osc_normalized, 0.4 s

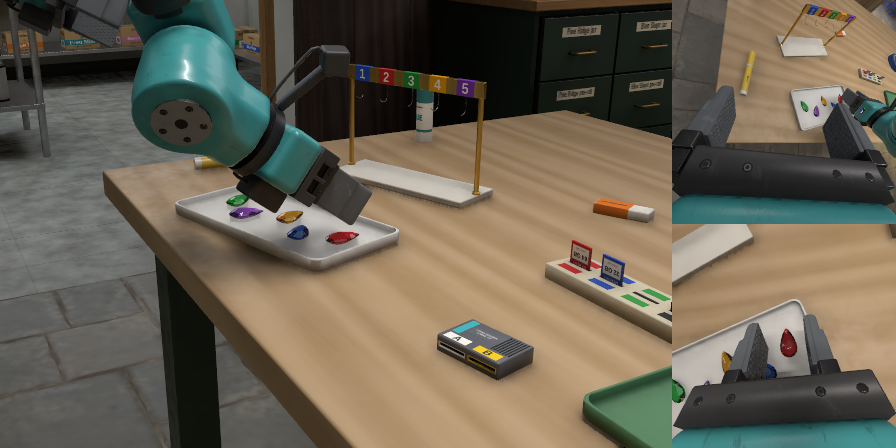R 697 -120 855, 78 14 -61, 18 -98 0, 40. L 515 185 998, 88 -12 -47, 4 -95 32, 94. Camera 454 -848 1103, 29 89 -34, 95 -31 0

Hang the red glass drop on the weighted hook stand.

[-0.002, 0.006, -0.098, -0.001, -0.001, 0.025, 0.33, 0.000, 0.000, 0.000, 0.000, 0.000, 0.000, -1.00]
